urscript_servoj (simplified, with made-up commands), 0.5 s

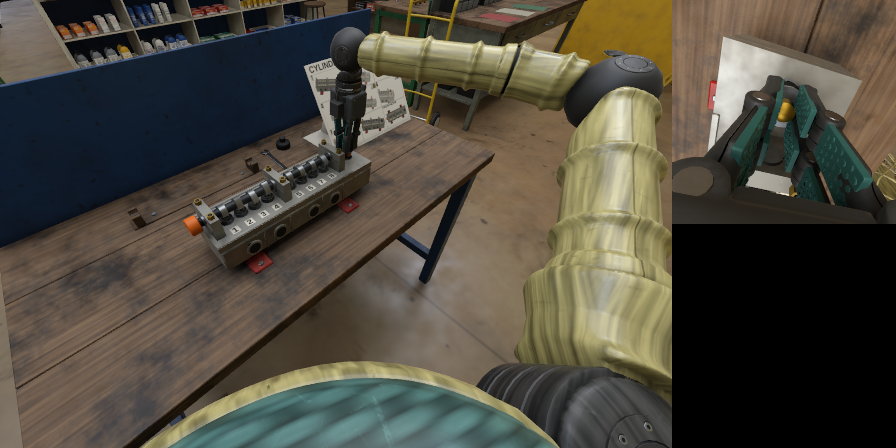R joints 110 54 74 97 -79 -89 -69, 771 -331 144, 1 0 -100, -94 -35 -1, 13. Torso joints 583. Base. Camera 125 -32 571, 63 -26 -73, -38 -92 0
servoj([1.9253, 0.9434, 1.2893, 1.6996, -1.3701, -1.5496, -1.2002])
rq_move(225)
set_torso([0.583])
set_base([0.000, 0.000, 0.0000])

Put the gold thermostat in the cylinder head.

servoj([1.9216, 0.9435, 1.2851, 1.6976, -1.3736, -1.5430, -1.2033])
rq_move(239)
set_base([0.000, 0.000, 0.0001])
